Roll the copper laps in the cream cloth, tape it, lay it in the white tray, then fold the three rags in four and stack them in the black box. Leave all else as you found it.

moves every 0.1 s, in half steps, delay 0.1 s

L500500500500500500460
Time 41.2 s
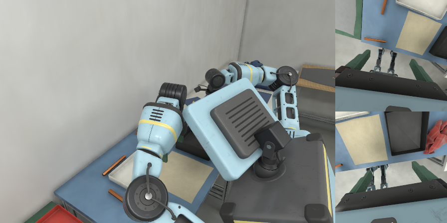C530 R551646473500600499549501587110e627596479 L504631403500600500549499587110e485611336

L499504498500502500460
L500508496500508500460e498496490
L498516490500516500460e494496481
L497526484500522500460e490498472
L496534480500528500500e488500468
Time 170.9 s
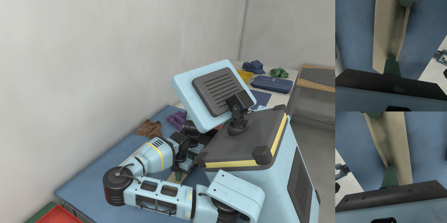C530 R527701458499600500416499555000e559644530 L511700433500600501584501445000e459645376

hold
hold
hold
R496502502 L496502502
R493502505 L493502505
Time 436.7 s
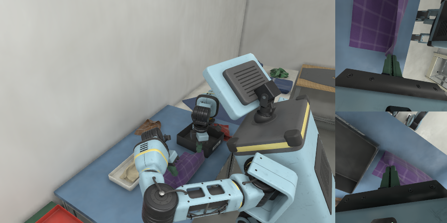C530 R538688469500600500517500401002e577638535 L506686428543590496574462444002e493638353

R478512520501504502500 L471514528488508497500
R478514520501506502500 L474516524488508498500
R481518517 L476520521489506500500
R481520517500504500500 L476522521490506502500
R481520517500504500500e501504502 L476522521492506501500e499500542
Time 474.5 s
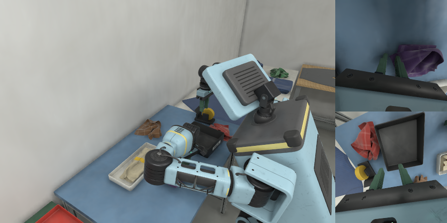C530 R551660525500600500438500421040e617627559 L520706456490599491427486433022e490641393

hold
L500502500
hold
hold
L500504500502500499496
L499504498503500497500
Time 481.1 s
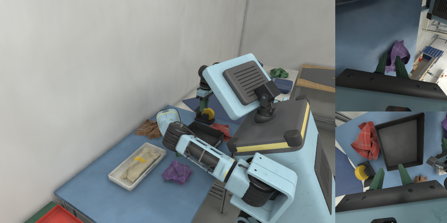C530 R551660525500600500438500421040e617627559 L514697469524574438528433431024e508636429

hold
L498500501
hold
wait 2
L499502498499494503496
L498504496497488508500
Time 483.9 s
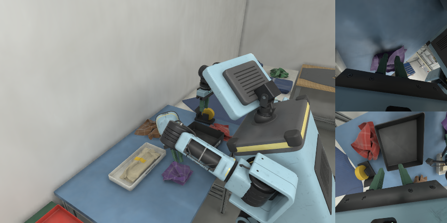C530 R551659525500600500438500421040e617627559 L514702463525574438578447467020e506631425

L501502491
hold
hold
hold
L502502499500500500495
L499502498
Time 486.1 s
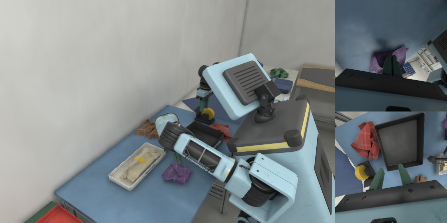C530 R551660525500600500438500421040e617627559 L514703460525575438578447467002e505631423

L500498500503510492500
L497496499506518489500
L496494500507524486500
L496490502510528483500
L498490501511530480500e497498497
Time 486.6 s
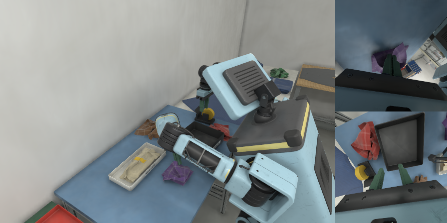C530 R551659525500600500438500421040e617627559 L514702460523575438569443456002e504631422

L498492501509530481500e499496498
L496492502509530481500e498498494
L496490502511530480500e494500492
L496492502511530480500e494500492
L496492502510532483500
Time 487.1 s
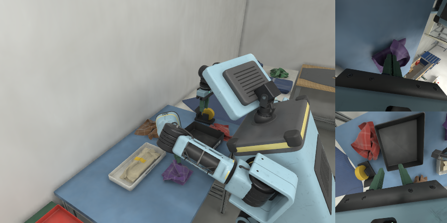C530 R551660525500600500438500421040e617627559 L513700460520577440541438434002e503631420

L496494500510532487500
L497494499511532491500
L495494498513534494500
L493496499515534496500e495482483
L493496499514534498500
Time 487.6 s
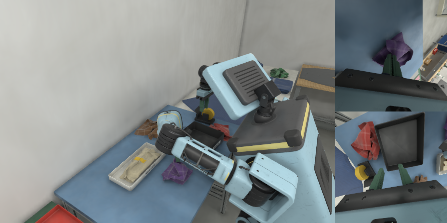C530 R551660525500600500438500421040e617627559 L512698460510582443511443419002e501630417

L493494499514534498500
L496496500514534498500
L496496500514534498500
L496496500514534498500e494482476
L496496500514534496500
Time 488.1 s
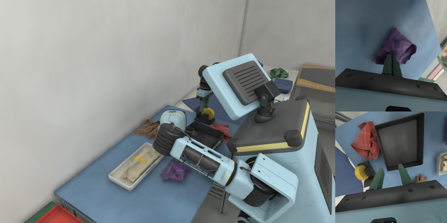C530 R551660525500600500438500421040e617627559 L510697460495589455482454413002e500626412

L496496500514534496500
L496494500514534498500
L496496500514534496500
L494498501514532492500
L491500499513532490500e487502464
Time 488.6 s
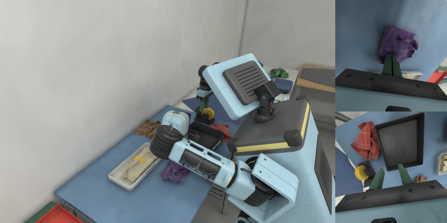C530 R551659525500600500438500421040e617627559 L509695460485594470453467418002e497623404

L491502499514532487500e486502458
L490502498513532486500
L490502498513532484500
L490504498513532484500
L489504496513530484500
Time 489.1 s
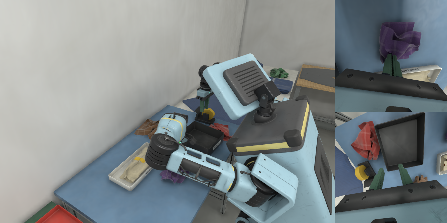C530 R551660525500600500438500421040e617627559 L506695460490599487427484434002e493625393

L489502496511530484500
L490502498511532484500
L490504498513532484500e492518466
L489504496512530482500
L491506495509530481500
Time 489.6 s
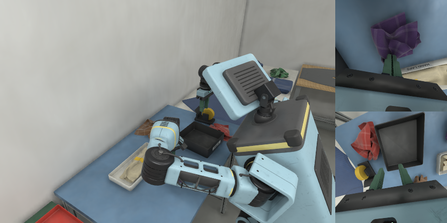C530 R551659525500600500438500421040e617627559 L503696459503600499409502458002e490631383

L492508497508528479500
L490510498506526478500
L490512498506524478500
L492512497505522481500
L497506499503518486500e496562500
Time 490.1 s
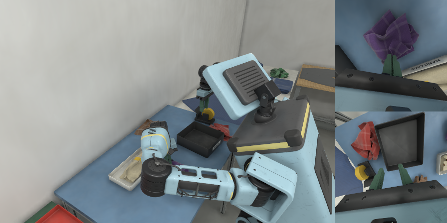C530 R551660525500600500438500421040e617627559 L501699458523597504404523483002e489639378

L496504500502512490500e497598503
L494506496e500576500
Le501528497
hold
hold
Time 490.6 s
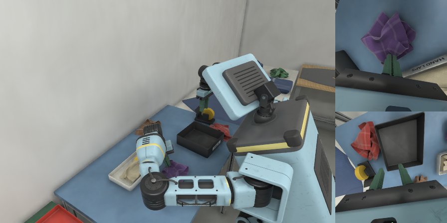C530 R551660525500600500438500421040e617627559 L500700457531595503405531492002e489654378

hold
hold
L500500500499496498500
L501502502499494494500
L499504503502488490500
L499506503503484488500
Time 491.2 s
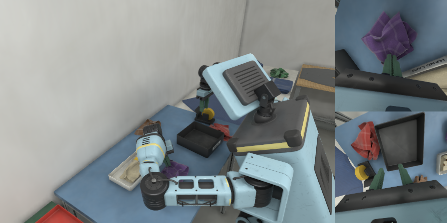C530 R551659525500600500438500421040e617627559 L500700457533594504406533490002e489654378

L498506501504482485500
L501506502505480482500
L499506503504480483500
L499506503504480485500
L499506503504480485500
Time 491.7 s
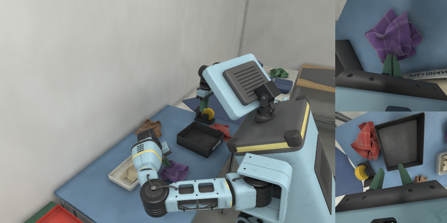C530 R551659525500600500438500421040e617627559 L500702458544589514415546476002e489659374

L499506503503482486500
L499504503502486490500
L501502502501492493500
L500500500501496497500
hold
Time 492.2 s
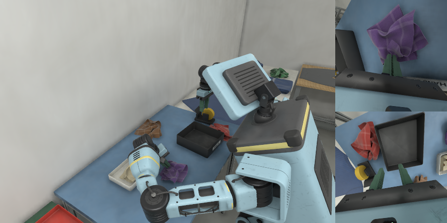C530 R551660525500600500438500421040e617627559 L499703458551583523424556465002e490662371

L500500500
hold
R500500500500500500493
L502494499499498503500
R500498500500500500493 L504486498495496509500
R500494500500502500497 L503476497492494517500
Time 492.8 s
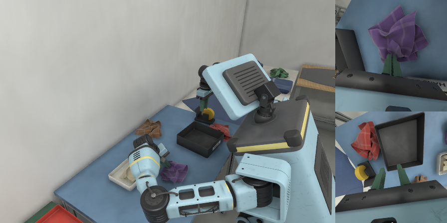C530 R551660525500600500438500421032e617627559 L500702458549584523424554464002e490662370

R499492498 L507466495487492521500
R499492498 L507460495487488525500e495452504
R499492498500502500500 L508458494485488526500
R498490496497506499500e498488496 L508458494485486522500
R496486495495510498500e499480494 L507458497486482517500
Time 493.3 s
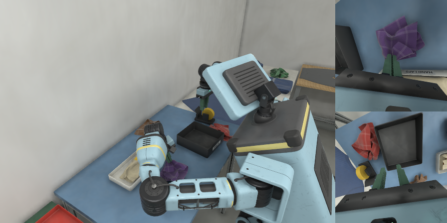C530 R551657524500600500437500423030e617626559 L501692457528595516419532451002e489652371

R493484494493516494500e496476491 L506458498487478510500
R492482492491520493500e492480491 L506460498486474504500
R492480491488522492500 L504458498487472501500
R492480491488522492500 L504460498487470499500
R492480491488522492500 L504460498487470499500
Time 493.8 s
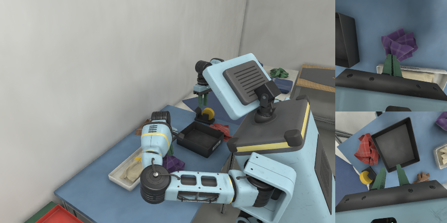C530 R549653522505599491424498435030e615621557 L503680456519598509432520430002e489642375

R492480491488522492500 L504460498487470501500
R492480491488524492500 L506458499487470501500
R492480491488524492500 L506458499486470502500
R491480489488522492500 L506458498486470502500
R491480489488522492500 L506458499487470501500
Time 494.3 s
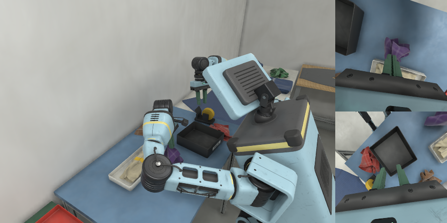C530 R546647520509597478412498453030e612620555 L504669456517599502455510411002e490634379

R491478489488524492500e495490493 L506460499489470500500
R490480487487524495500e497490493 L504460498488470498500e507466510
R487482484485522496500e498496496 L504462498492470497500
R485484480484522498500 L503464501497470497500
R483486475483522501500 L502468504499470494500
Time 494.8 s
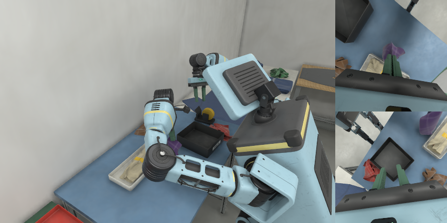C530 R543642516508593464403499474030e610618553 L506658456518598498482501402002e492626382

R479488472481522502500 L500470504501468493500
R479486472482522503500 L500470504504468494500
R479486472482520503500 L499470503504468494500
R482486473480520504500 L499470503503468492500
R480486474479522502500 L500470504503470492500
